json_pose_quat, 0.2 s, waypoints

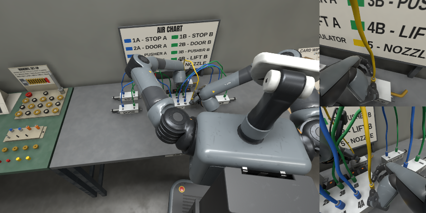R 515 118 47, 26 63 -73, 86 -50 -13, 10, tips 16 28 107, 25 63 109, 6 44 65, -13 42 58. L 693 172 50, 36 -51 -78, -72 -68 11, 9, tips 17 -28 108, 25 -63 109, 6 -44 66, -13 -42 58. Base. Camera -219 206 854, 63 10 -77, 13 -99 -3
{"right": {"position": [0.515, 0.118, 0.047], "rotation": [0.231, -0.818, -0.444, -0.284], "gripper": 0.010, "thumb": [0.016, 0.028, 0.107], "index": [0.025, 0.063, 0.109], "middle": [0.006, 0.044, 0.065], "ring": [-0.013, 0.042, 0.058]}, "left": {"position": [0.693, 0.172, 0.050], "rotation": [0.177, 0.873, -0.358, 0.279], "gripper": 0.009, "thumb": [0.017, -0.028, 0.108], "index": [0.025, -0.063, 0.109], "middle": [0.006, -0.044, 0.066], "ring": [-0.013, -0.042, 0.058]}, "base": [0.000, 0.000, 0.000]}

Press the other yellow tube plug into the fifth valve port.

{"right": {"position": [0.511, 0.110, 0.056], "rotation": [0.214, -0.827, -0.449, -0.263], "gripper": 0.011, "thumb": [0.016, 0.027, 0.107], "index": [0.026, 0.066, 0.109], "middle": [0.006, 0.044, 0.073], "ring": [-0.013, 0.041, 0.063]}, "left": {"position": [0.689, 0.180, 0.057], "rotation": [0.189, 0.872, -0.354, 0.281], "gripper": 0.011, "index": [0.026, -0.065, 0.109], "middle": [0.006, -0.044, 0.072], "ring": [-0.013, -0.041, 0.065]}}
